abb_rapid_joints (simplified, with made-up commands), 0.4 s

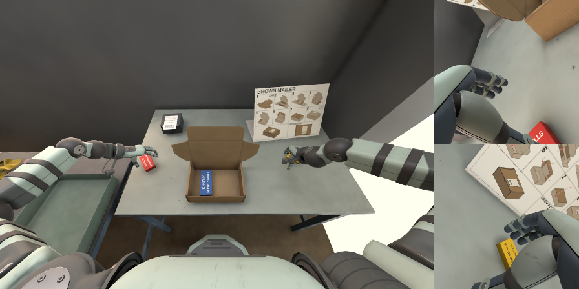R joints 123 63 36 117 41 28 -37, 485 -328 890, 0 0 -100, 99 -16 0, 75, tips 13 -4 104, 18 83 105, 3 83 105, -10 83 102. L joints 71 73 99 88 46 -26 -127, 489 334 878, 7 -13 -99, -52 84 -15, 81, tips 12 8 104, 18 -87 105, 3 -88 106, -11 -88 102. Torso joints 739. Base. Head 0 52. Camera 129 0 1465, 61 0 -79, 0 -100 0
T_ROB_R: MoveAbsJ [123.4,62.6,36.1,117.3,41.1,27.9,-37.3], v10, fine, tool0;
T_ROB_R: g_MoveTo 74.6;
T_ROB_R: Set_thumb [12.9,-4.1,104.1];
T_ROB_R: Set_index [17.6,83.1,105.4];
T_ROB_R: Set_middle [3.4,83.0,105.3];
T_ROB_R: Set_ring [-10.2,83.1,102.2];
T_ROB_L: MoveAbsJ [70.6,73.2,99.0,87.9,45.7,-26.0,-127.5], v10, fine, tool0;
T_ROB_L: g_MoveTo 80.6;
T_ROB_L: Set_thumb [12.3,8.1,103.8];
T_ROB_L: Set_index [17.6,-87.3,104.9];
T_ROB_L: Set_middle [2.9,-87.6,105.8];
T_ROB_L: Set_ring [-10.5,-87.8,102.3];
Set_torso [739.2];
Set_base [0.0,0.0,0.0];
Set_head [0.1,52.0];

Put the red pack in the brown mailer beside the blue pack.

T_ROB_R: MoveAbsJ [115.6,54.7,39.1,100.8,44.4,25.6,-23.7], v200, fine, tool0;
T_ROB_R: g_MoveTo 74.3;
T_ROB_R: Set_thumb [13.0,-4.1,104.1];
T_ROB_R: Set_index [17.5,83.4,105.4];
T_ROB_R: Set_middle [3.4,83.2,105.3];
T_ROB_R: Set_ring [-10.1,83.3,102.1];
T_ROB_L: MoveAbsJ [74.9,67.8,96.4,78.6,51.4,-23.9,-130.4], v100, fine, tool0;
T_ROB_L: Set_thumb [12.4,8.2,103.8];
T_ROB_L: Set_index [17.7,-86.8,104.5];
T_ROB_L: Set_middle [3.0,-87.0,105.3];
T_ROB_L: Set_ring [-10.4,-87.6,102.2];
